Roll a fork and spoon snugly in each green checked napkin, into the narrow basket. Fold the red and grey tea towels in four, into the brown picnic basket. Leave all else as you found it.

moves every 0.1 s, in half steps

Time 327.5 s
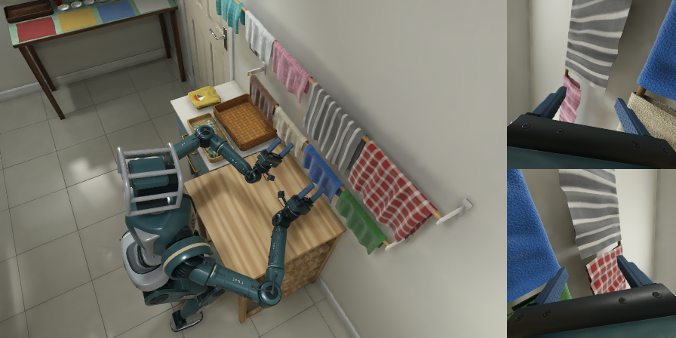C554 R575783433562429533437430467090e525826342 L546782488563429533562571533089e455810518

R504494501501500498503 L504494501501500496504
R507484503502500494507 L509488505502500494508
R513476505505500493500 L517480511503500493500
R516470508505500493503 L523474513505500493503
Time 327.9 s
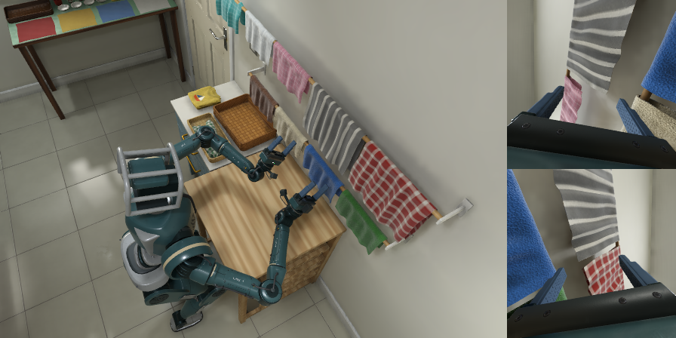C554 R577779434559426531435433465100e526826344 L549779489559426532565567534100e456810517

R520466510503500493500 L525470514505500493500
R518468509503500493500 L523472513502500494500e514482486
R518470509 L523472513501500496500
R518474509 L521474512
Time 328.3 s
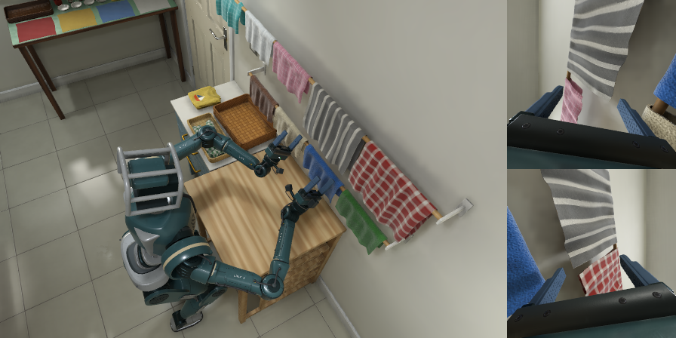C554 R581772436556423530432436464100e527824348 L554773492557423530568564536100e459807514

R519472511 L521474512
R521472512 L520474510
R522474510 L519474511
R520474510 L519474511
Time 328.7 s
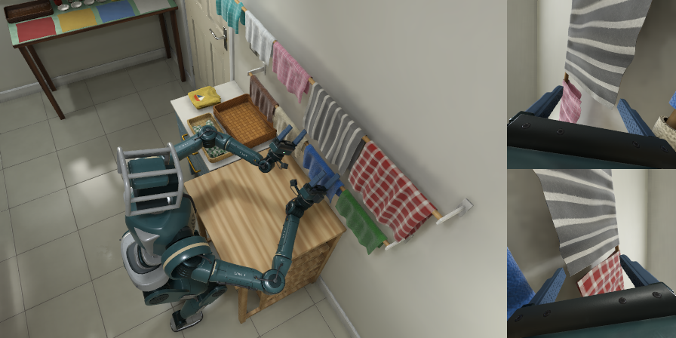C554 R585767438556423530432436464100e528821352 L558768494557423530568564536100e460804513

R517476511 L516476508
R514482509 L513480505
R511486506 L511484506
R507492503 L507490505
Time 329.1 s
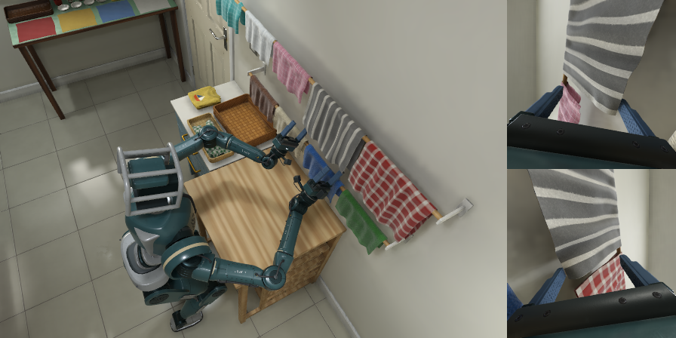C554 R588762440556423530432436464100e529819355 L561764496557423530568564536100e461802511

R504496501
hold
hold
hold
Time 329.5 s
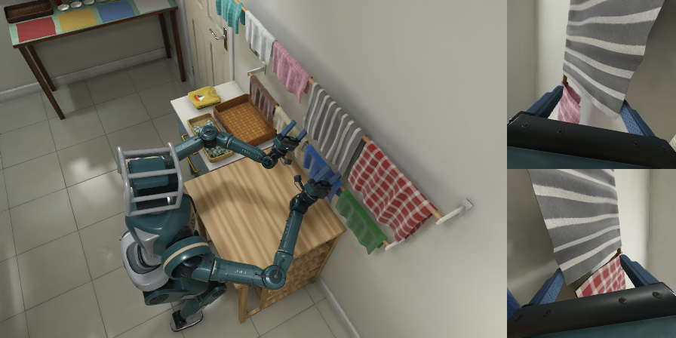C554 R588762440556423530432436464100e529819355 L561763496557423530568564536100e461802511

hold
hold
hold
R504496501 L501498503
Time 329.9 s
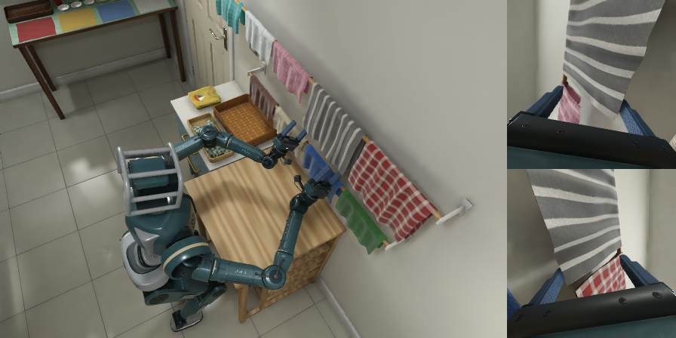C554 R588762440556423530432436464100e529819355 L561764496557423530568564536100e461802511

R506494502500500500493 L501498503500500500493
R502492501 L500498500
L499498497500500500493
R496496499500500500493e501490496 L495496496
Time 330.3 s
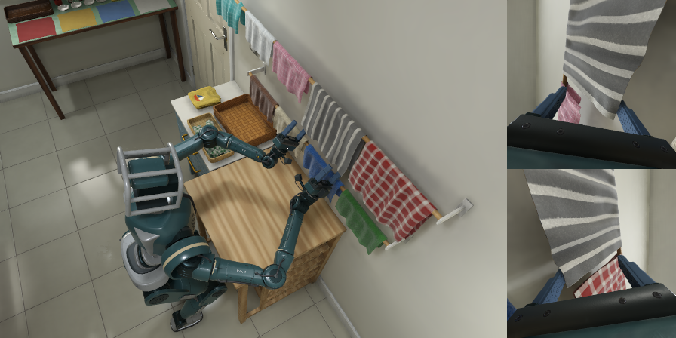C554 R589761440556423530432436464093e530818356 L561763496557423530568564536088e461802511

R494498498 L494496498500500500493
R493498497500500500493 L494498498
R495500496 L494498498500500500493
R495500496500500500493 L493500497
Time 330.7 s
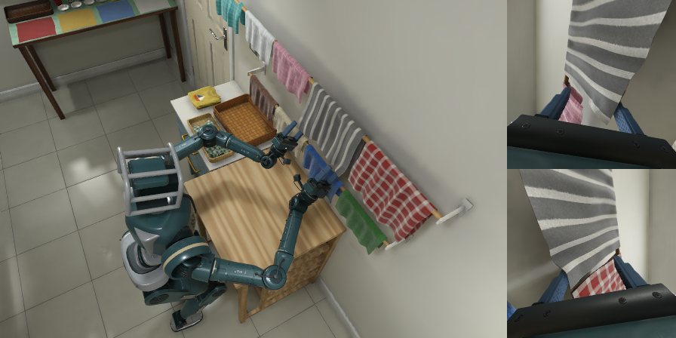C554 R587761439556423530432436464079e530817354 L560763495557423530568564536074e461802512

R495502496 L493502497500500500493
R494504498500500500493 L495504496
R495504496 L497504497500500500493
R494504498500500500493 L495504496
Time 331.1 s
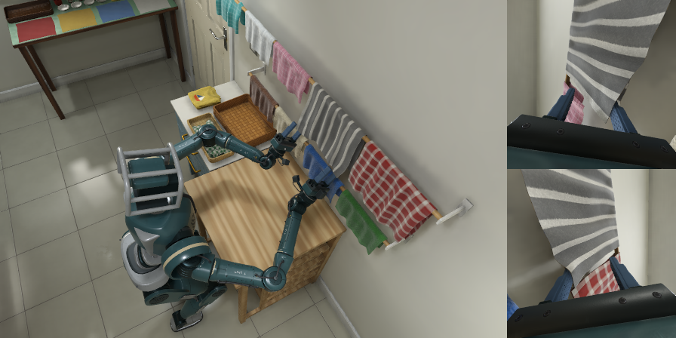C554 R586761438557423530432436464060e529818353 L558763495557424530568564536060e460802512

R494504498 L495506496500500500493
R494506498500500500493 L495506496
R495506496 L494506498500500500493
R495504496500500500493 L494504498
